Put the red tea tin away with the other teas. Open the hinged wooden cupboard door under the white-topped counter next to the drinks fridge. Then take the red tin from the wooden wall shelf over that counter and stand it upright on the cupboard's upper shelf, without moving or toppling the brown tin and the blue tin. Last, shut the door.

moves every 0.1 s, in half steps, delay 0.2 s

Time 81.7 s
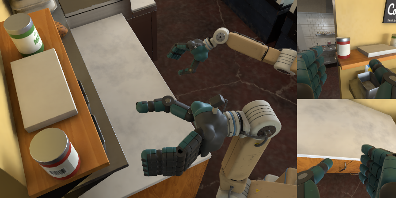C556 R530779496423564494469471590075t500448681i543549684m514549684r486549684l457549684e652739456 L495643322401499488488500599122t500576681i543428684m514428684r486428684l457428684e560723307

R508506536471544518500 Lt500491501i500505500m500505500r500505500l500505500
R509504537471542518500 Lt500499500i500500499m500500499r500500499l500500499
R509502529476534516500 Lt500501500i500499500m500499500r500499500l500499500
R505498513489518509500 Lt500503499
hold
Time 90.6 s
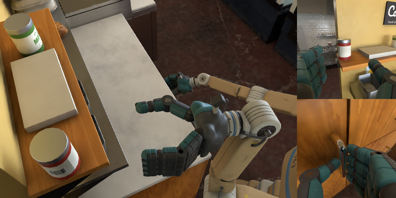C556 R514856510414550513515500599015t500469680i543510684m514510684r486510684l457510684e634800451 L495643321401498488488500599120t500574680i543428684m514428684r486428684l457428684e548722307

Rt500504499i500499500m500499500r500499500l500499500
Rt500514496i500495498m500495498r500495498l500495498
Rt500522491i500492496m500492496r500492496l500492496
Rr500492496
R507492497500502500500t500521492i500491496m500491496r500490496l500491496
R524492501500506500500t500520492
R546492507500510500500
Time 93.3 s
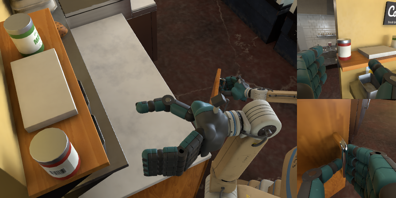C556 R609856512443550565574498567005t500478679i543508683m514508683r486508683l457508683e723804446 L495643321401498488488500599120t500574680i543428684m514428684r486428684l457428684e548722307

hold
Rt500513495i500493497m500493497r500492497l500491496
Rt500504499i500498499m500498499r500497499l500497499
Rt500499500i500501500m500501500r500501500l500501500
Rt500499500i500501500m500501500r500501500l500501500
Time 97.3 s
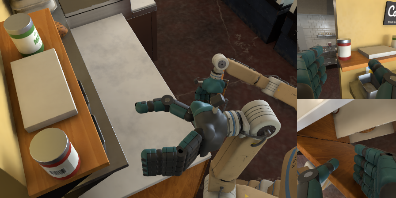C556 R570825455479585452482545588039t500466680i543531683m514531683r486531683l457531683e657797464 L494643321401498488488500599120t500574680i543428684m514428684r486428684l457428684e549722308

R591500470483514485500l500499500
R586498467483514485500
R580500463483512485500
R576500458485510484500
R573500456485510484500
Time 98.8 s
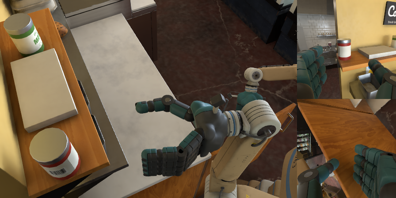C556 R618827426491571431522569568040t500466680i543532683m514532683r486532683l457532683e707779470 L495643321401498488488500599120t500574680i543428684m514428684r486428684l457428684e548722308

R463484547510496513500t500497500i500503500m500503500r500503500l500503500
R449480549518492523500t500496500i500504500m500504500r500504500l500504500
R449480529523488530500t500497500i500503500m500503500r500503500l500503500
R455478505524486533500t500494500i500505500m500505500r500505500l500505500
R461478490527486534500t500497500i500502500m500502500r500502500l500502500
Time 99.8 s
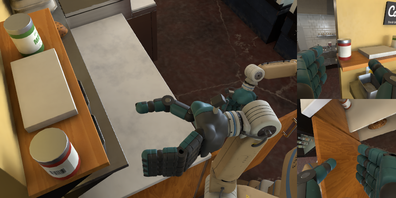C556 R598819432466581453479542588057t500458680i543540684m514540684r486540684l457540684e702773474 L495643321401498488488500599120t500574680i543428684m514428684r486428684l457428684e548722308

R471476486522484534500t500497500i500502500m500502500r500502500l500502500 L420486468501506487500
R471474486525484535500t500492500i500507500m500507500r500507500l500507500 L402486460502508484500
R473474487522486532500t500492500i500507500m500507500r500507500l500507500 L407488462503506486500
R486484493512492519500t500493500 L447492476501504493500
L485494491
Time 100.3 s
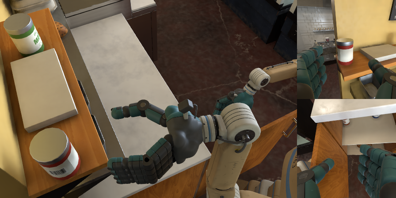C556 R588813429447577464457512589071t500450680i543548684m514548684r486548684l457548684e703770475 L474641314401510491491500600120t500574680i543428684m514428684r486428684l457428684e549713299

R504496500501500502500
hold
hold
hold
hold
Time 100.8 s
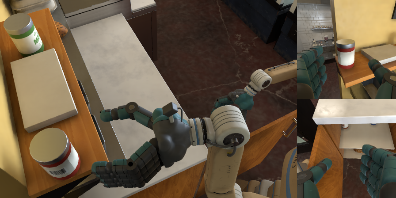C556 R588813429445576465455509589079t500446680i543551683m514551683r486551683l457551683e704770475 L473640314401511492492500600120t500574680i543428684m514428684r486428684l457428684e549712298

R504494499
R506492500
hold
hold
L500498496
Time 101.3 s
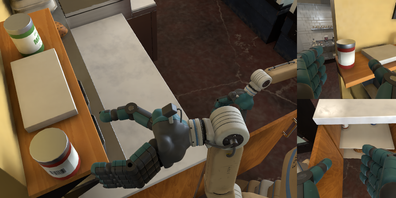C556 R588812429445576465455509589079t500446680i543551683m514551683r486551683l457551683e704768475 L472640314401510492492500600120t500574680i543428684m514428684r486428684l457428684e549712297

hold
L491498495t500498500i500503500m500503500r500503500l500503500
L464502491t500496501i500501500m500501500r500501500l500501500
L437504489t500499500
L426506489t500499500
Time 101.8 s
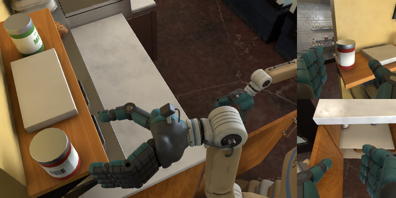C556 R588812429445576465455509589079t500446680i543551683m514551683r486551683l457551683e704768475 L470640314401511492492500600119t500574680i543429684m514429684r486429684l457429684e549712297

L432506491t500493500i500503500m500503500r500503500l500503500
L443504493t500497500
L452502494t500495500i500505500m500505500r500505500l500505500
L458502493i500505500m500505500r500505500l500505500
L465504495t500498500i500501500m500501500r500501500l500501500
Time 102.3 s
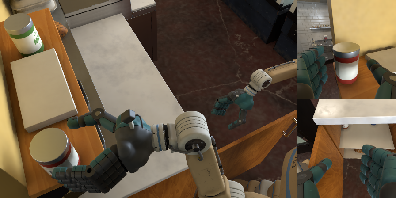C556 R588812429445576465455509589079t500446680i543551683m514551683r486551683l457551683e704768475 L451642312401511492492500600112t500569680i543432684m514432684r486432684l457432684e550708297

L483500494t500491500i500503500m500503500r500503500l500503500
Lt500499500i500501500m500501500r500501500l500501500
L505498496t500493500i500503500m500503500r500503500l500503500
Lt500498500i500503500m500503500r500503500l500503500
Lt500492500i500508500m500508500r500508500l500508500
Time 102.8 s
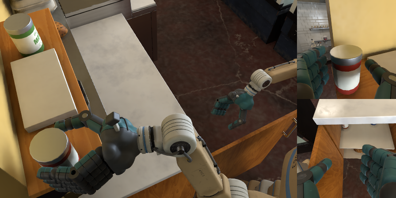C556 R588812429445576465455509589079t500446680i543551683m514551683r486551683l457551683e704768475 L445643311401511492492500600103t500565680i543435684m514435684r486435684l457435684e552705297

Lt500488500i500512500m500512500r500512500l500512500
Lt500488500i500512500m500512500r500512500l500512500
Lt500488500i500512500m500512500r500512500l500512500
Lt500495500i500505500m500505500r500505500l500505500
Lt500491499i500503500m500503500r500503500l500503500
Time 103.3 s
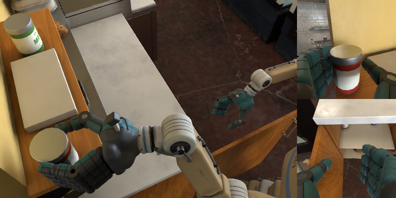C556 R588812429445576465455509589079t500446680i543551683m514551683r486551683l457551683e704768475 L445643312401510492492500600078t500553681i543449684m514449684r486449684l457449684e552705297

Lt500483497i500506499m500506499r500506499l500506499
Lt500475495i500509499m500509499r500509499l500509499
hold
L504494494t500475496i500512499m500513499r500512499l500512499
L504486494i500513499r500513499
L509474494
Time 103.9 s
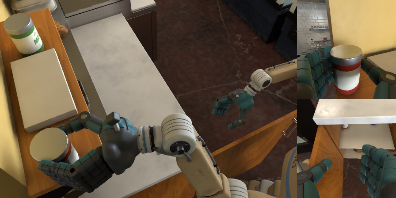C556 R588812429445576465455509589079t500446680i543551683m514551683r486551683l457551683e704768475 L445643312401511492492500600073t500549680i543451684m514450684r486451684l457451684e552705297

L526464496
L537464496
L526478496
L509494494
hold
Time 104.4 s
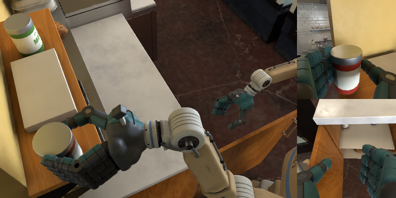C556 R588812429445576465455509589079t500446680i543551683m514551683r486551683l457551683e704768475 L450636312401510493493500600073t500550680i543451684m514451684r486451684l457451684e555700298

hold
L538484524501506502500
L575474552501514504500
L589476565502516506500
L584488563501516504500
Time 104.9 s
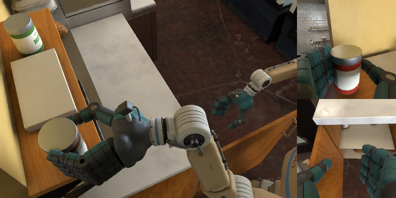C556 R587812429445576465455509589079t500446680i543551683m514551683r486551683l457551683e704768475 L454635315401510496496500600073t500550680i543451684m514451684r486451684l457451684e554701298

L576506564499516503500
R497490497t500498500i500502500m500502500r500502500l500502500 L568522561498518501500
R469464498499496503500 L557542561498518501500
R438436497499490507500t500497500i500502500m500502500r500502500l500502500 L549556558497518499500
R425424496500488506500i500502500m500502500r500502500l500502500 L533572554497518499500
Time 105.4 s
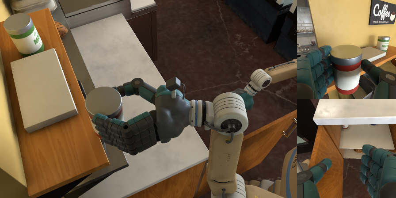C556 R585809429445575464454509589081t500445680i543552683m514552683r486552683l457552683e700772475 L477638336401506513513501599073t500550680i543451684m514451684r486451684l457451684e550713304

R423422492500488506500t500497500i500502500m500502500r500502500l500502500 L524584549497516499500
R425422490500488506500t500497500i500503500m500503500r500503500l500503500 L515592543497516497500
R425420491500488504500 L513596538497516499500
R425420490501488504500t500497500i500503500m500503500r500503500l500503500 L509598533499516498500
R422424488501488504500 L503600529499516498500
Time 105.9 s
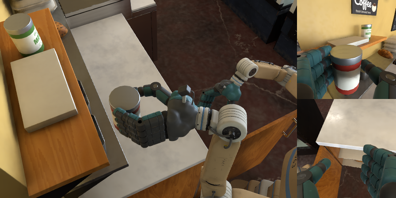C556 R566791428446572457445507583086t500443680i543554683m514554683r486554683l457554683e674786473 L482659349404507526526503597073t500550680i543451684m514451684r486451684l457451684e546730306

R422424488501488504500t500497500i500503500m500503500r500503500l500503500 L502604527497516499500
R423424486501490504500t500497500 L503606524497516499500
R424422483501490504500t500496500i500503500m500503500r500503500l500503500 L505604522498516501500
R426422482503490503500t500497500 L506602521498516501500
R425420481503492503500t500497500i500503500m500503500r500503500l500503500 L508604520499516498500
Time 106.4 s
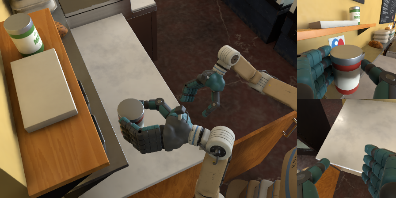C556 R544771424450571451435506575092t500440680i543558683m514558683r486558683l457558683e636785464 L482688358408507539539505592073t500550680i543451684m514451684r486451684l457451684e546757304

R427420480503492503500t500497500 L509602522499516498500
R429420479505492502500t500497500i500503500m500503500r500503500l500503500 L510600526499516498500
R428418477505492502500t500497500 L515598533499518498500
R431418474504494500500t500497500i500503500m500503500r500503500l500503500 L518592538501518497500
R435418472504494500500t500497500 L520588544502518495500
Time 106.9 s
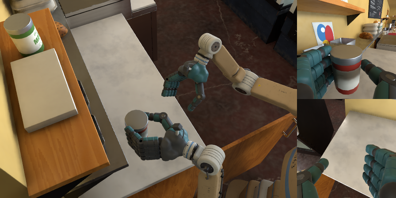C556 R524750419456573447426505568098t500437680i543561684m514561684r486561684l457561684e609766451 L484717366415508552552505585073t500550680i543451684m514451684r486451684l457451684e554784301

R438416469507496501500t500496500i500503500m500503500r500503500l500503500 L524582553502518495500
R443416467508496503500 L525574561502516495500
R461432473506498504500t500496500i500503500m500503500r500503500l500503500 L521554552501512497500
R477450479506500504500 L518534540501510497500
R481458484 L516528534501508497500
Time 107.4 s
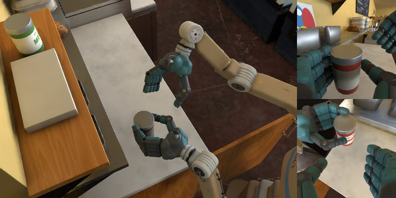C556 R507728410462576446421503561105t500433681i543564684m514564684r486564684l457564684e595735433 L489740380424509564565502576073t500550680i543451684m514451684r486451684l457451684e569804307

R481460484503502503500 L513526532501508497500
R488470487503500503500 L510520524501506497500
L508504510
L504498500
hold
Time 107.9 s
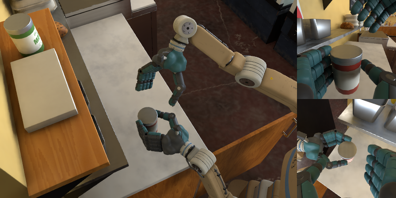C556 R501718405463577448419501559109t500431681i543566684m514566684r486566684l457566684e595711421 L492748389428510569569500572073t500550680i543451684m514451684r486451684l457451684e577809313

hold
hold
hold
L504494500
L505494502
hold
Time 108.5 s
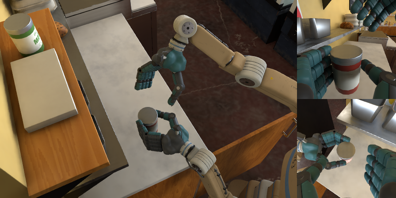C556 R501719406462577448420500560109t500431681i543566684m514566684r486566684l457566684e595711421 L492748389428510569569500572073t500550680i543451684m514451684r486451684l457451684e577809313

hold
hold
R499526477
R489550461
R480562456t500503500i500499500m500499500r500499500l500499500
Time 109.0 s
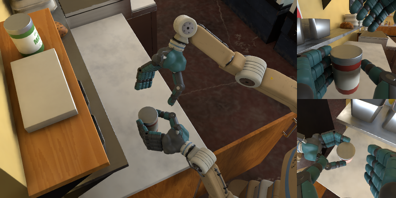C556 R500719406461577449420500560109t500431681i543566684m514566684r486566684l457566684e595711421 L492748389428510569569500572073t500550680i543451684m514451684r486451684l457451684e577809314

R482554460t500502500i500498500m500498500r500498500l500498500
R486546465t500503500i500499500m500499500r500499500l500499500
R490538470t500508500i500496500m500496500r500496500l500496500
R491532473t500502500i500499500m500499500r500499500l500499500
R493528477t500508500i500496500m500496500r500496500l500496500
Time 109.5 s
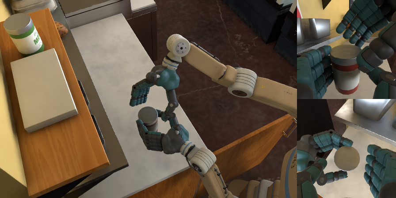C556 R494734396462577449420500560106t500433681i543565684m514565684r486565684l457565684e590726419 L492748389428510569569500572073t500550680i543451684m514451684r486451684l457451684e577809314

R497518488t500499500i500499500m500499500r500499500l500499500
R504506494
hold
Rt500503500i500497500m500497500r500497500l500497500
Rt500509500i500492500m500492500r500492500l500492500
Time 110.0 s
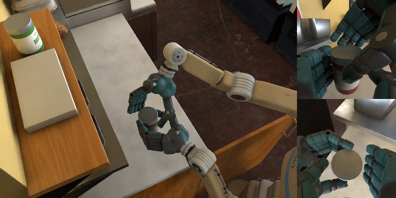C556 R491739392462577449420500560100t500436681i543562684m514562684r486562684l457562684e589730417 L492748389428510569569500572073t500550680i543451684m514451684r486451684l457451684e577809314

Rt500511500i500488500m500488500r500488500l500488500
Rt500511500i500488500m500488500r500488500l500488500
Rt500511500i500488500m500488500r500488500l500488500
Rt500502500i500499500m500499500r500499500l500499500
Rt500509499i500498500m500498500r500498500l500498500
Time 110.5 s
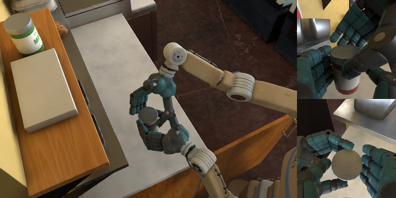C556 R491739392462577449420500560080t500445681i543551684m514551684r486551684l457551684e589730417 L492748389428510569569500572073t500550680i543451684m514451684r486451684l457451684e577809314

Rt500517497i500495499m500495499r500495499l500495499
Rt500524496i500491499m500490499r500490499l500491499
hold
Rt500524496i500487499m500486499r500486499l500487499
Rr500486498
hold
Rt500525495m500487498 Lt500481497i500509499m500509499r500509499l500509499
Lt500494500i500503500m500503500r500503500l500503500
Lt500501500i500499500m500499500r500499500l500499500
Lt500501500i500498500m500498500r500498500
Lt500501500i500498500m500498500r500498500l500498500
Lt500502500i500497500m500497500r500497500l500498500
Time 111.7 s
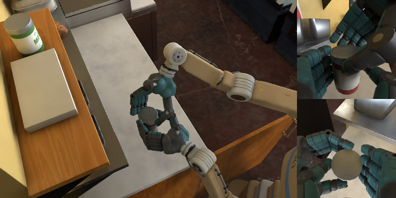C556 R491739392461577449420500560072t500450680i543548684m514548684r486548684l457548684e589730417 L492748389428511569569500572076t500552680i543450684m514450684r486450684l457450684e577809314

Lt500506500i500495500m500494500r500494500l500495500
Lt500512500i500491500m500489500r500491500l500491500
Li500493500m500493500r500493500l500493500
Lt500507500
hold
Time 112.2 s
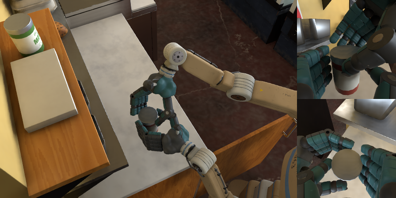C556 R491739392462577449420500560072t500450680i543548684m514548684r486548684l457548684e589730417 L492748389428510569569500572089t500558680i543443684m514443684r486443684l457443684e577809314

hold
L507496495t500503500i500497500m500497500r500497500l500497500
L522494480
L540490465
L552486453t500504500i500496500m500496500r500496500l500496500
R510496504 L556480447t500503500i500497500m500497500r500497500l500497500
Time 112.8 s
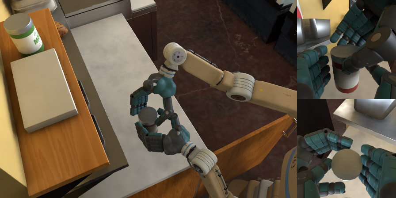C556 R491739392462577449420500560072t500450680i543548684m514548684r486548684l457548684e589730417 L494747388428510569569500572098t500563680i543440684m514440684r486440684l457440684e578809313

R515502543498504501500 L559478444t500505500i500495500m500495500r500495500l500495500
R521510584494506502500 L558476446498502501500
R528514605493506505500 L537484470
R532516606493504505500 L516490491
R536520600494504502500
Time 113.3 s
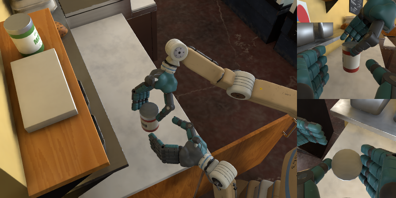C556 R493740401460576448421501562072t500450680i543548684m514548684r486548684l457548684e590732423 L509743373428510569569500572107t500567680i543435684m514435684r486435684l457435684e579813307

R540526594496504500500 L502496499
R549532588496502500500
R555536581495500498500
R560542573496498495500
R566544566496498495500
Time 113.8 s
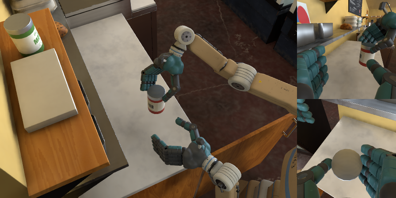C556 R503748431457572445423503564072t500450680i543548684m514548684r486548684l457548684e600744443 L510743372429510569570500572109t500569680i543434684m514434684r486434684l457434684e577813305

R568546561496498495500
R572546560496496495500
R573544557496496495500
R574544556498498494500
R574546556498498494500
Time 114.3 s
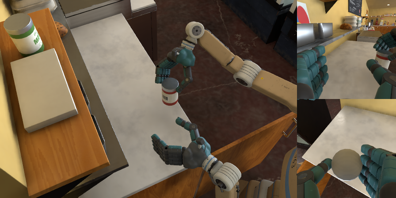C556 R519761449460571442422508563072t500450680i543548684m514548684r486548684l457548684e610754455 L510743372429510569570500572109t500569680i543434684m514434684r486434684l457434684e577813305

R572548555
R569554552499502496500
R566562547
R559572539499502498500
R550580534499504498500
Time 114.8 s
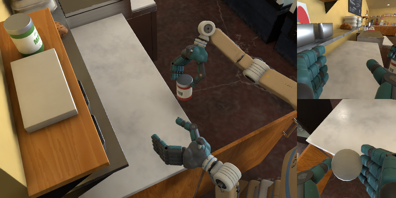C556 R540777466463571441423512562072t500450680i543548684m514548684r486548684l457548684e630767467 L510743372429510569570500572109t500569680i543434684m514434684r486434684l457434684e577813305

R538588524499504498500
R529596512499504498500
R520598501499504498500
R513600495498504501500
R506598489499504503500 L502496495
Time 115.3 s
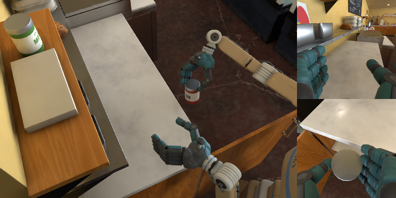C556 R550802474462571441425514565072t500450680i543548684m514548684r486548684l457548684e643781469 L510743372429511569570500572109t500569680i543434684m514434684r486434684l457434684e577813304

R501600487
R494598481501504502500
R490598476499506503500
R487596473501506504500
R482592471501506504500
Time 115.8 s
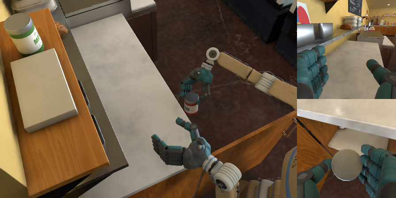C556 R550828471459570441427513567072t500450680i543548684m514548684r486548684l457548684e647792464 L511742372429510569570501572109t500569680i543434684m514434684r486434684l457434684e577813304

R476590469503506503500
R469588465503506503500
R461584462504506505500
R453578459506508504500
R445570455508508503500
